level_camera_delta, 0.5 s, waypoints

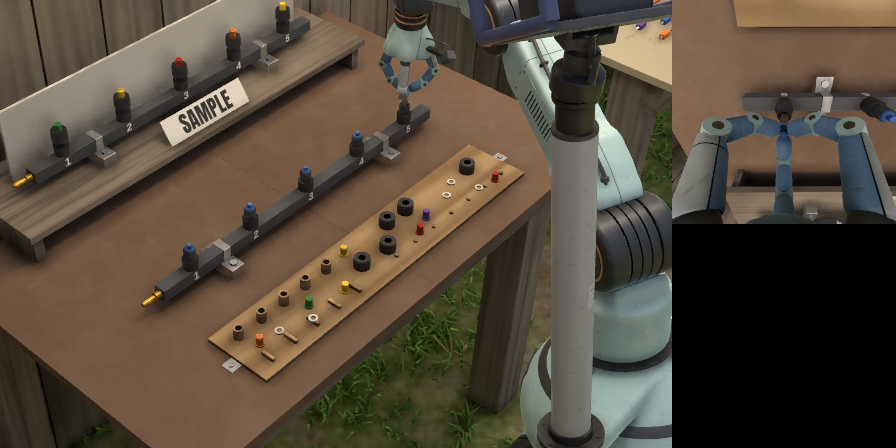R 152 1195 1773, 0 100 0, -95 0 -32, 10, tips 0 -13 132, 11 7 132, -11 7 132. Base. Camera 2109, 1 65 76, 100 -2 0

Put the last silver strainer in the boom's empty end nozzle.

R500512500500500501490t500503498i498496498m503499497 B499500500
